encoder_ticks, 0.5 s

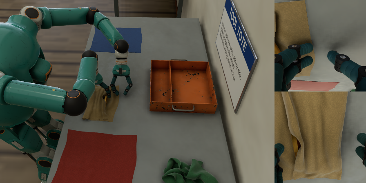R joints 100 36 -79 109 84 -84 -85, 386 7 39, 1 0 -100, -100 0 -1, 116, tips 0 -67 145, 12 65 147, -12 66 147. L joints 81 53 -66 94 -84 60 53, 510 48 22, 0 -51 -86, 100 0 0, 22, tips 0 20 145, 12 -19 147, -12 -19 147. Torso joints 440. Base. Camera 633 -927 1022, -3 70 -71, 100 4 0
3182,2453,1151,3293,3003,1087,1083,116,0,-67,145,12,65,147,-12,66,147,2973,2646,1297,3120,1092,2729,2648,22,0,20,145,12,-19,147,-12,-19,147,440,0,0,2048

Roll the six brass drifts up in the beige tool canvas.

3182,2454,1154,3281,3013,1085,1069,116,0,-67,146,12,66,147,-12,66,147,2970,2644,1296,3119,1087,2725,2646,23,0,21,145,12,-20,148,-12,-19,147,440,0,0,2048
